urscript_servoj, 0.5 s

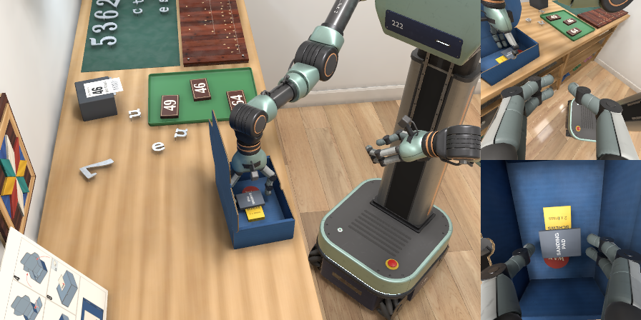R joints 50 -9 46 0 -91 40, 666 -125 864, 7 10 -99, 83 -55 0, 80, tips 0 -49 145, 12 48 147, -12 48 147. L joints 13 14 117 74 -105 44, 435 94 1017, 0 -82 -57, -99 -8 11, 22, tips 0 20 145, 12 -19 147, -12 -19 146. Torso joints 728. Base. Camera 1411 553 1957, -52 -50 -69, -69 72 0
servoj([0.8724, -0.1581, 0.7943, -0.0070, -1.5891, 0.7006]) # right
rq_move(93) # right
set_thumb([0.000, -0.049, 0.145]) # right
set_index([0.012, 0.048, 0.147]) # right
set_middle([-0.012, 0.048, 0.147]) # right
servoj([0.2187, 0.2370, 2.0357, 1.3002, -1.8359, 0.7603]) # left
rq_move(211) # left
set_thumb([0.000, 0.020, 0.145]) # left
set_index([0.012, -0.019, 0.147]) # left
set_middle([-0.012, -0.019, 0.146]) # left
set_torso([0.728])
set_base([0.000, 0.000, 0.0000])

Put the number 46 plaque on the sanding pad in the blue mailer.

servoj([0.7998, -0.1622, 1.1600, -0.0185, -1.8830, 0.6893]) # right
rq_move(105) # right
set_thumb([0.000, -0.044, 0.145]) # right
set_index([0.012, 0.045, 0.147]) # right
set_middle([-0.012, 0.045, 0.147]) # right
servoj([0.2191, 0.2346, 2.0369, 1.2978, -1.8377, 0.7613]) # left
set_index([0.012, -0.020, 0.147]) # left
set_middle([-0.012, -0.019, 0.147]) # left
